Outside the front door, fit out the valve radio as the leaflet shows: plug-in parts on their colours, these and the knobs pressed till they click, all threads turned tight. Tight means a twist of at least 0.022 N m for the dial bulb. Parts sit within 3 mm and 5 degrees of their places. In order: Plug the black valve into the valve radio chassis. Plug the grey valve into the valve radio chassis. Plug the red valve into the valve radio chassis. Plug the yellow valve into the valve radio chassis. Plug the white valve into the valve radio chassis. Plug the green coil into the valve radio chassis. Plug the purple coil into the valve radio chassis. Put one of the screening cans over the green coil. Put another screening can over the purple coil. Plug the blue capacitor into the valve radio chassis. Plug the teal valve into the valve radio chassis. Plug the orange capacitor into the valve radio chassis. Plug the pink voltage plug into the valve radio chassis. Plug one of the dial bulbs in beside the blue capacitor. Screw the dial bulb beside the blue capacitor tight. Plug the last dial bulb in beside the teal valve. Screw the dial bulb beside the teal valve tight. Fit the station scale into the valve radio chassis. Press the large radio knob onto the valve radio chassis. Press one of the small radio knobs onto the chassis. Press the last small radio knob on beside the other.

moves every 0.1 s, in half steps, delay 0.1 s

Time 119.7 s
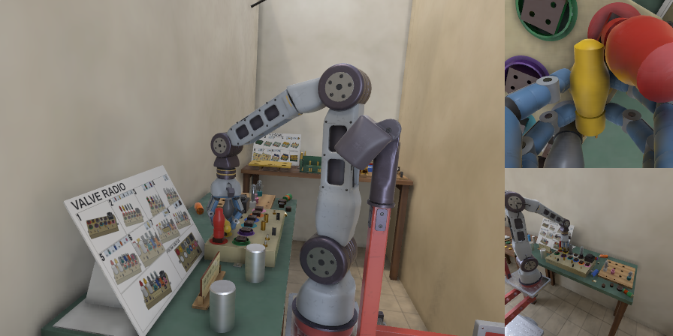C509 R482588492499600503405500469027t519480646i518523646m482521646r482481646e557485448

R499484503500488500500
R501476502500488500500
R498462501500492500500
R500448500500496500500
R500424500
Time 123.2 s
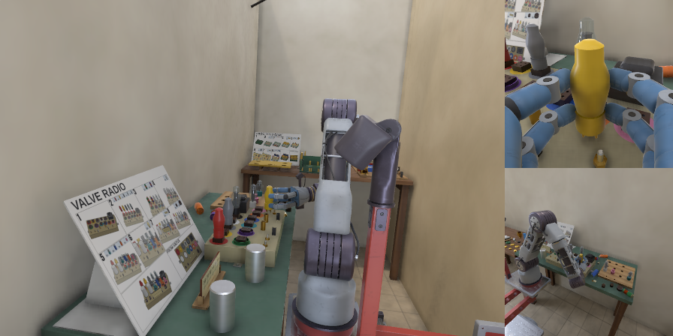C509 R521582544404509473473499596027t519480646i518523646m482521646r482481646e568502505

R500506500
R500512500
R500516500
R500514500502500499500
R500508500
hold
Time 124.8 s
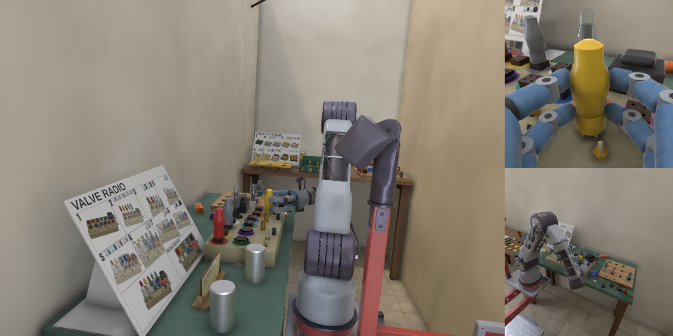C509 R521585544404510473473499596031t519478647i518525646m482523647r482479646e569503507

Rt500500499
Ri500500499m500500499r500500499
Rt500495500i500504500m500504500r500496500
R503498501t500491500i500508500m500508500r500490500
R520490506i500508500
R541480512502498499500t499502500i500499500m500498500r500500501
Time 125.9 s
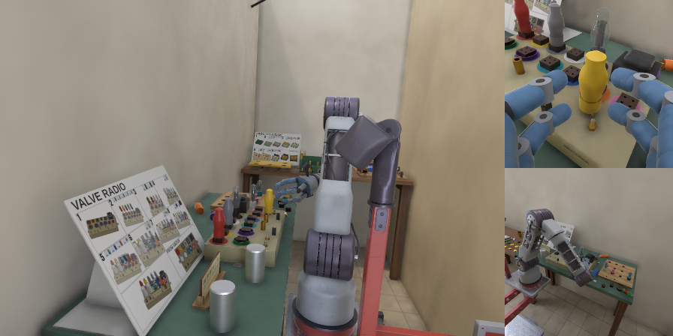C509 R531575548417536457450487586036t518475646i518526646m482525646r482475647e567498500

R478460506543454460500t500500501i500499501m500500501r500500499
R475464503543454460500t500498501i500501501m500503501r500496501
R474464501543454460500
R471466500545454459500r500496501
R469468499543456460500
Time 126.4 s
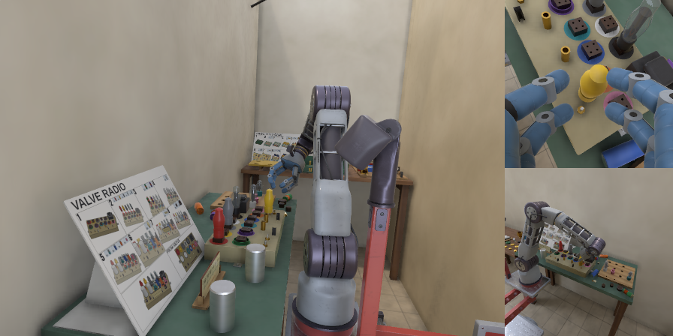C509 R526567549457578454415484551033t518475647i518524647m482524647r482476647e555492487

R464472499541458461500
R464480499538460464500
R473496499531468472500
R486510498522478481500
R494514501513488490500
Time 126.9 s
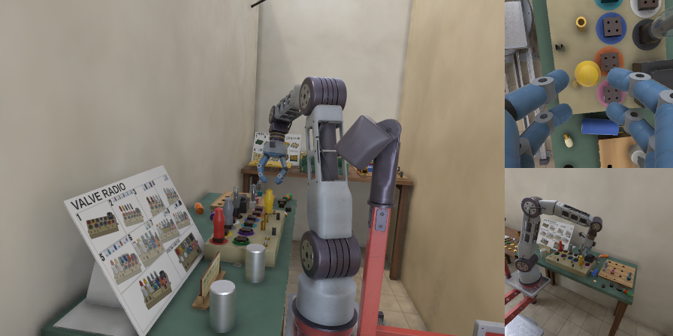C509 R520565549493596473402499519033t518475647i518524647m482524647r482475647e549489476

R497506499
hold
hold
R500520500497502499500
R500538500
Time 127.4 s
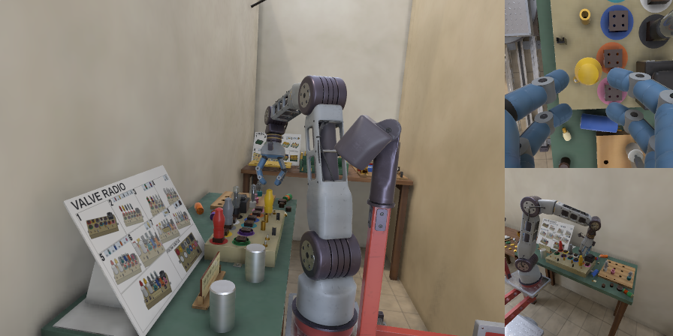C509 R520566549495597474402500518033t518475647i518524647m482524647r482475647e548489476

R500546500
R501538497t500502500i500498500m500498500r500502500
R502524499t500505500i500495500m500494500r500505500
R500512500t500505500
Rt500505500i500495500m500494500r500505500
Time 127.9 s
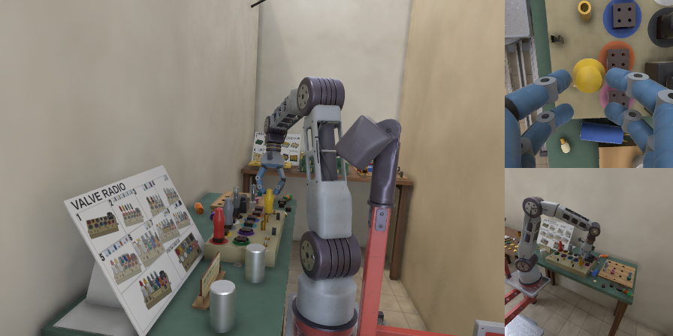C509 R520575549496596474402500518026t518479647i518521647m482520647r482479647e548489478

Rt500505500i500495500m500494500r500505500
Rt500505500i500495500m500494500r500505500
Rt500501500i500499500m500494500r500505500
Rm500494500r500505500
Ri500500499r500505500
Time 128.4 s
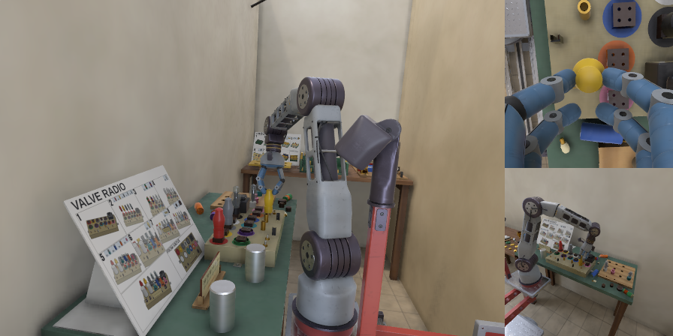C509 R520575549496596474402500518021t518482647i518519647m482512647r482485647e548489478

Rt500503499i500496499m500498499r500501499
Rt500519492i500474489m500478488r500522489
Rt500533482i500456473m500461471r500539473
Rt500541472i500447457m500455458r500545460
Rt500539473m500458461r500542462
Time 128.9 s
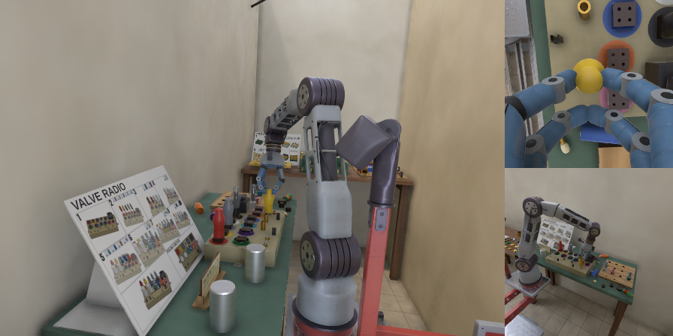C509 R520575549496596474402500518016t518485646i518517646m482503643r482494643e548489478

Rt500534479i500451465m500463470r500538471
R500496500t500528484i500457473m500469478r500531479
R500478500t501522489i500464481m500476485r500524486
R499458498t501518492i500469485m500481489r500519490
R493446486
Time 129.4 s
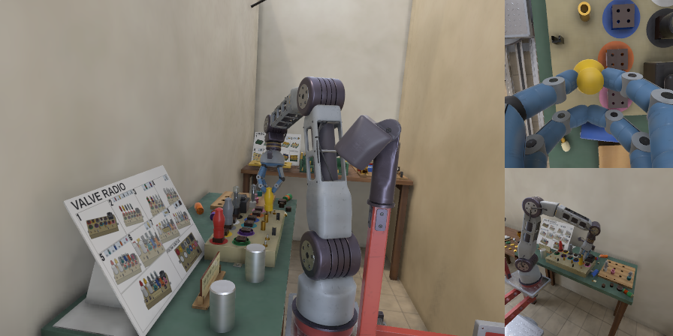C509 R520571549496596474402500518017t519485646i518518647m482503643r482494643e548489477

R485448463
R470462430
R456476406500496500500
R445486391500478500500
R441490393500458500500t499524489i500465481m500475485r500525485
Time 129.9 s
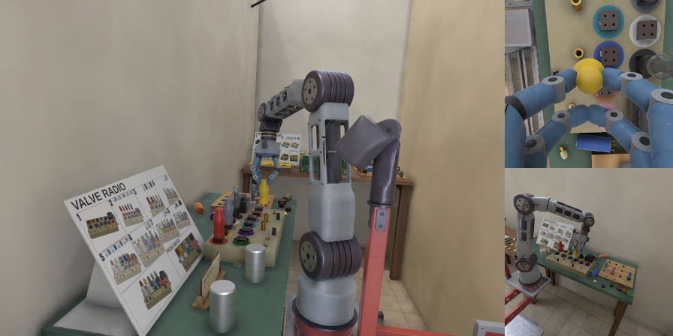C509 R512562530497597474401501512017t519484646i518517647m482504643r482493644e550486461

R439494403498440501500t499528485i500460476m500471480r500530480
R442494414498432501500t500532482i500455470m500466474r500534475
R444494423498428501500t500535479i500452465m500463469r500538470
R442494428498428501500t500537475i500448459m500459464r500541465
R438494434498428501500t500538474i500447457m500458462r500543463
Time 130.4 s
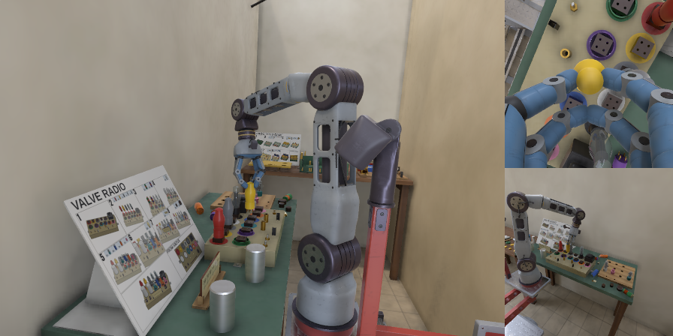C509 R498560508512597477410501455016t518485646i518517646m482503643r482494643e552485453

R435494438498428501500t500536476i500449460m500460465r500540466
R430496445498432501500t500531482i500454469m500466474r500535474
R426502451498436501500t500525487i500460477m500473481r500528482
R438520463498446501500t500519491i500468484m500480488r500521488
R457536474499458503500t500518492i500469485m500481489r500520489
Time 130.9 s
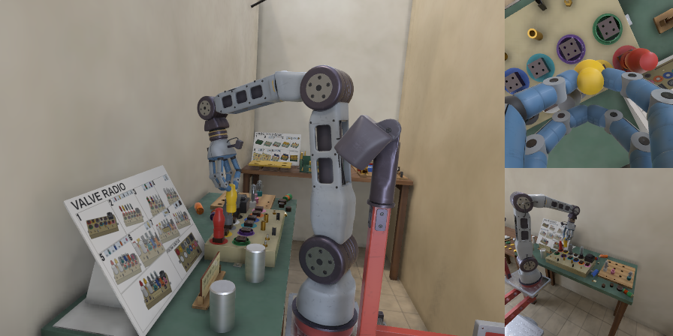C509 R481561495523596487450501413016t518485646i518518646m482503643r482494643e546485455

R477546489499476503500t500521490i500467482m500478486r500522487
R492542497i500467483
R500526500498498501500t500526487i500462478m500473482r500528483
Rt500520491i500469484m500480488r500521488
Ri500470485r500520489
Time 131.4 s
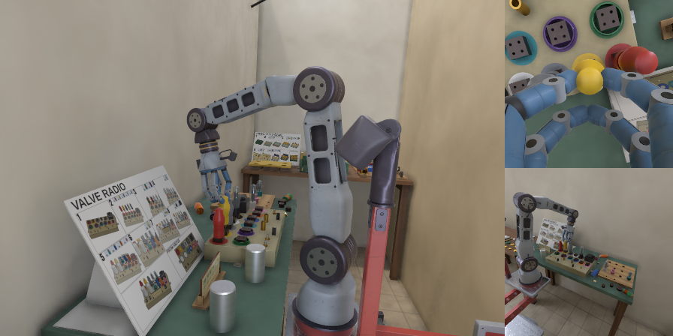C509 R478569493524596489460499408017t518484646i518517646m482504643r482494644e543486456

hold
R501502502
R499506503500502496500
R500512504501502493500
R499512503499502494500
R500508500
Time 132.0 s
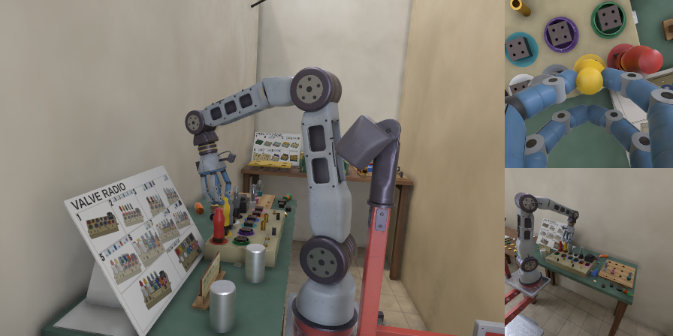C509 R478571494527596489459501409017t518484646i518517647m482504643r482493644e541486457

R500508500
R500508500
R500512500
R500518500t501524488i500464480m500475484r500525484
Rt500528486i500460476m500470480r500530480
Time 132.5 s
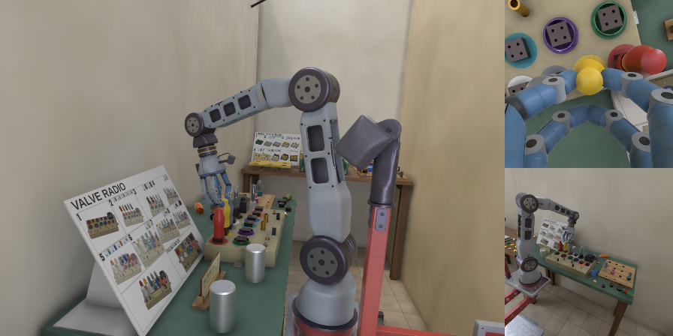C509 R478572494527595488459501409016t518485646i518517646m482503643r482494644e540486457

Rt500532482i500456472m500466474r500534475
R500516500501500502500t500535478i500452466m500463469r500538470
Rt500538475i500449461m500460464r500541465
Rt500539473i500447458m500458461r500543462
R500512500t500538474
R500502500m500459462
R501492497
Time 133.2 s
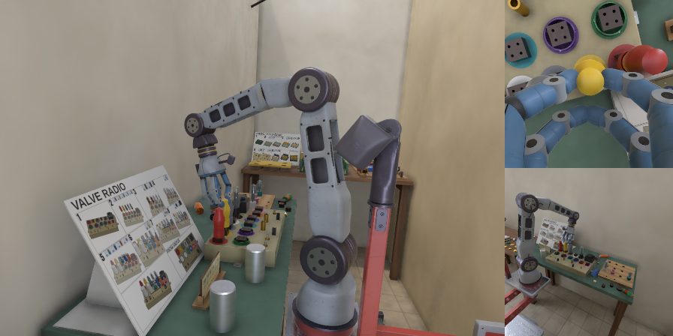C509 R478572494527595488459500409015t519486645i518517646m482503643r482494643e540486458

R501492497
R501494497t499536476i500449462m500461466r500541466
R499500498t499531482i500455470m500466474r500535474
R500502500t500526486i500461478m500472481r500529481
R500506500t500520491i500469485m500480488r500521488
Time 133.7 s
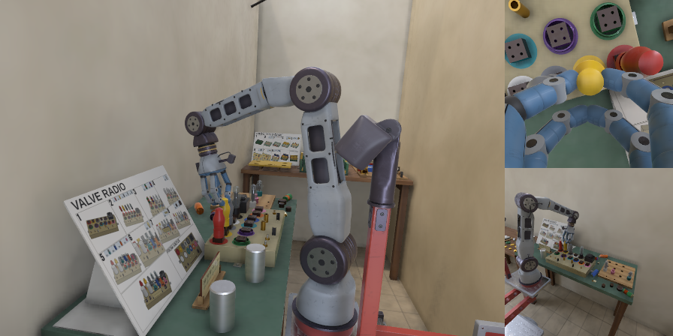C509 R478571494527596489459501409016t518485646i518517646m482503643r482494643e541486457

R500508500t500519491i500470486m500481489r500520489
R500512500t500520491
R500516500t500522490i500468484m500478487r500523487
Rt500526486i500463479m500473481r500528482
Rt500530484i500458475m500468477r500532478
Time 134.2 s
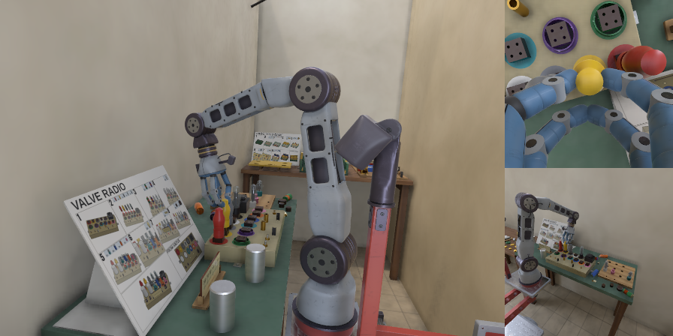C509 R478572494527596488459501409016t518485646i518517646m482503643r482493644e540486457

Rt500533480i500454469m500465471r500536472
Rt500536477i500450464m500461467r500540467
Rt500539473i500447458m500458461r500543462
R500502500t500538474m500459462
R500492500501502502500
R502492499501510502500
R503494501500518500500t500534479i500452466m500463470r500538470
